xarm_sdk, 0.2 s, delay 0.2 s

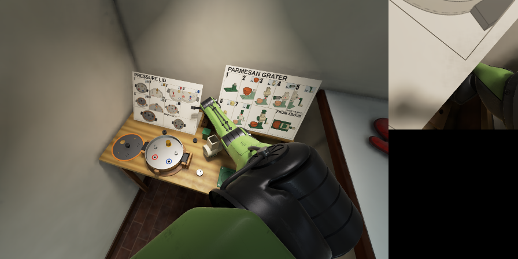R 566 -493 40, 0 0 -100, 64 -77 0, 7, tips 15 34 124, 24 55 126, 6 57 125, -10 40 62. Base. Head -37 54. Camera 108 -44 772, 46 -35 -81, -61 -80 0
arm.set_servo_cartesian([566.2, -493.2, 39.8, 179.9, -0.1, 40.0])
arm.set_gripper_position(63)
arm.move_thumb(14.9, 34.1, 124.3)
arm.move_index(23.7, 55.1, 125.9)
arm.move_middle(5.9, 57.5, 125.1)
arm.move_ring(-9.8, 40.2, 62.0)
base.move(0.0, 0.0, 0.0)
head.move(-37.2, 54.4)

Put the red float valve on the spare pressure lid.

arm.set_servo_cartesian([566.2, -493.5, 44.3, 180.0, -0.1, 39.5])
arm.set_gripper_position(0)
arm.move_thumb(15.2, 39.7, 122.8)
arm.move_index(22.7, 51.1, 123.8)
arm.move_middle(5.9, 55.0, 123.6)
arm.move_ring(-9.8, 41.5, 58.3)
